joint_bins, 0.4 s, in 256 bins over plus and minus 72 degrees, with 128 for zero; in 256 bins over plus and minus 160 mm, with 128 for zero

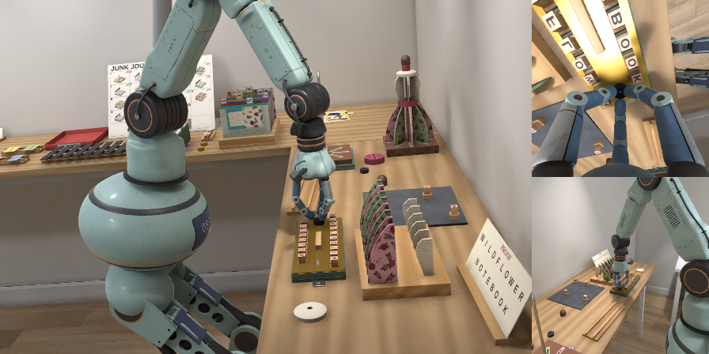R joints 24 21 119 7 32 -162, 361 -173 51, 0 0 -100, -66 75 0, 13, tips 0 -15 146, 13 7 146, -13 7 147. Torso joints 228. Base. Camera 525 -1549 604, -18 93 -31, 98 16 -11

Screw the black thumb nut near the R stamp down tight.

128 129 128 128 128 126 25 128 128 128 128 128 128 128 128 128 128 128 128 128
